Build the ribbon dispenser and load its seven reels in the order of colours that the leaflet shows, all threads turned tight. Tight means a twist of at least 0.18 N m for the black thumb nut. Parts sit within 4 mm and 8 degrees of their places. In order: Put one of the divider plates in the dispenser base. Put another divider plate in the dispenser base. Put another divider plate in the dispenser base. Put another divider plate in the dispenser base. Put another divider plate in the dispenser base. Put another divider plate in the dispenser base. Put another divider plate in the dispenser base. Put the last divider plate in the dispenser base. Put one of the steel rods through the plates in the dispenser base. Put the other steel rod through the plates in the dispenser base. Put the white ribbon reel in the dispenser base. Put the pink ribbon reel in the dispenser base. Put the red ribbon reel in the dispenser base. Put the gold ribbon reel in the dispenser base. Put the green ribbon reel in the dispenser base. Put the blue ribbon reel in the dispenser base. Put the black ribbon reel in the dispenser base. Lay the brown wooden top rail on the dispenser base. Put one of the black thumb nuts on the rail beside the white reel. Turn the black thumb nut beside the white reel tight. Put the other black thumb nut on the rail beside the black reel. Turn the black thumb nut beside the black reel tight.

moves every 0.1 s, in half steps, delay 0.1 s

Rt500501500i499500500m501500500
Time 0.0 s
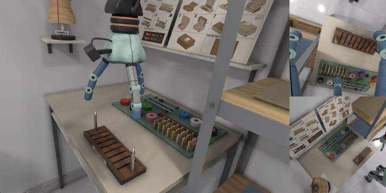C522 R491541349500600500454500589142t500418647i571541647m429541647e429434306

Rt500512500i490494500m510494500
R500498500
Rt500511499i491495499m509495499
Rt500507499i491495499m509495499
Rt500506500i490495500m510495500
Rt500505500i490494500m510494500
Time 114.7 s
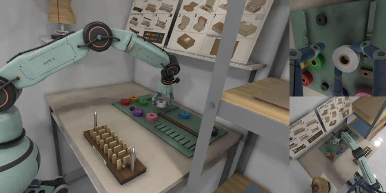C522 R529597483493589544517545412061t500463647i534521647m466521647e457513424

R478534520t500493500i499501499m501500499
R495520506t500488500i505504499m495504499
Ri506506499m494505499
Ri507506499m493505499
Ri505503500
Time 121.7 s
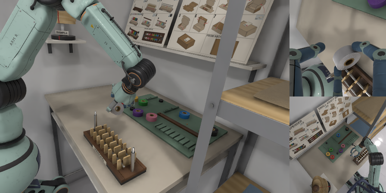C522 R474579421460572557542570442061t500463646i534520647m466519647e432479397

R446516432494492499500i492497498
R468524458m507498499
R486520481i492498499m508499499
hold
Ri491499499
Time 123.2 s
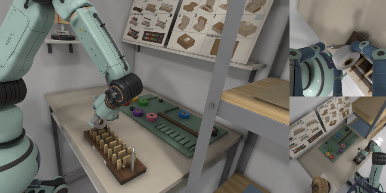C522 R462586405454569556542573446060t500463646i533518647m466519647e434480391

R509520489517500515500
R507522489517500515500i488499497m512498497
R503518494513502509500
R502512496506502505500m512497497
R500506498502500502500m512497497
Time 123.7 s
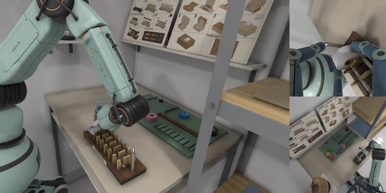C522 R464590403447554565533584457060t500463646i533519647m467519647e446489385

Rm513497497
Ri487499497
hold
hold
R500500502m514498496
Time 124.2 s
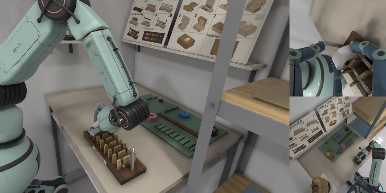C522 R464591403447553566532585458059t500463646i533519646m467519647e447490384

R498500504t500493500i493502498m508501497
R496500504t500491501i496504499m505503498
R496498504t500494500i495503498m506503498
Rt500491500i502507499m498506499
Ri504507500m496506500
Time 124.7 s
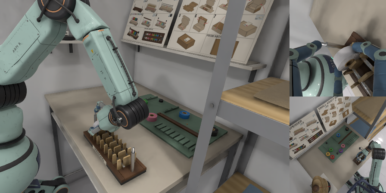C522 R463591403447553566532585458067t500456647i534522646m466521646e446489385

Ri506506500m495506500
Ri507503501m494504500
Ri507499501m493500501
hold
Ri503498500
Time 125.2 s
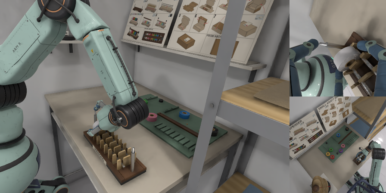C522 R463591403447553566532585458084t500449647i542527647m458527646e446489385

R500496500
R500478500m499499500
R506456505498500498500t500505500i496497500m504497500
R529436530489502491500
R555428556476506482500t500505500i496497500
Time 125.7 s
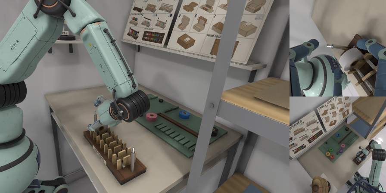C522 R465584404448555565533583456082t500451647i543524647m457525647e444487386

R577450580466508475500t500504500i495497500m505497500
R590482593457510469500t500510499i488493498m512493498
R598508598451512464500t500501500i499500500m501499500
R598522598447514462500t500498500m498501500
R598532598447514462500
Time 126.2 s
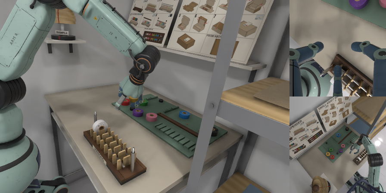C522 R488579427471587540547550427064t500459646i535520646m465520646e431479400

R596540596449512464500
R592552593455510470500
R585562587462508473500
R561562561476506482500
R537556535489504491500
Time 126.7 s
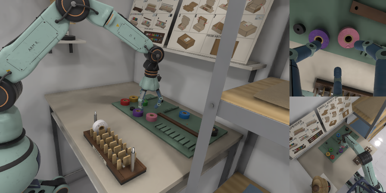C522 R512592450498600502547503412073t500455646i538522646m461522646e440489417

R517534511
hold
hold
hold
R500516500
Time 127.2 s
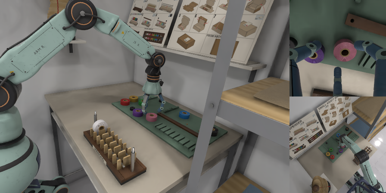C522 R516597452500600500546500411073t500455646i538522646m461522646e444495421

R502532500t500505500i496497500m504498500
R502538500
R500534500t500505500i496497500m504498500
R500520500t500505500i496498500m504498500
R500506500t500503500
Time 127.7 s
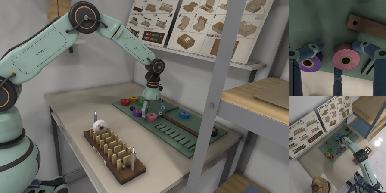C522 R516605452500600500546500411064t500460647i535520647m465520646e447498422

Rt500510497i486492496m514492496
R500500500502498502500t500517494i476487491m524486491
R500490498513498507500t500517494i475486490m525486490
R501478494527500514500t500493503i499503501m502503501
R503474490544500522500i499508502m500505502
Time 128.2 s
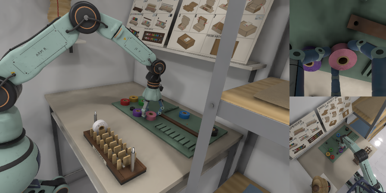C522 R516604452497600506546507412046t500477642i533511645m467512645e447498421

R507476487557500529500t500485505i498509502m501506502
R509480487565500535500t500495501i497506501m503505501
R509482487567500535500i496503500m505504500
R509484485567500535500m505503500
R509486485565500533500t500501500m505501499
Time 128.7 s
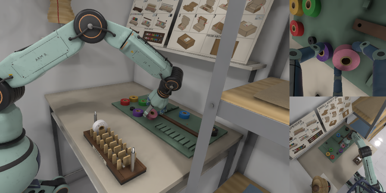C522 R517597451471578555536562430062t500463647i534521648m466521648e457504408

R509494487556500527500i495499499m506500499
R505504490542500521500m506499499
R501516494525500512500i494497498m506498499
R500522498i493497498m507497498
R503516494502500502500i493497498m507496498
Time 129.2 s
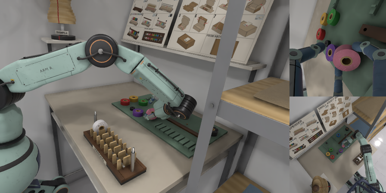C522 R518597449459546579522589460061t500463647i534520647m466521648e469521399

R507508487m508498498
R509506483i492501499
R509506483t500494500i497505499m503504499
R505506490t500488500i504509500m496509500
Ri505510500m495510500
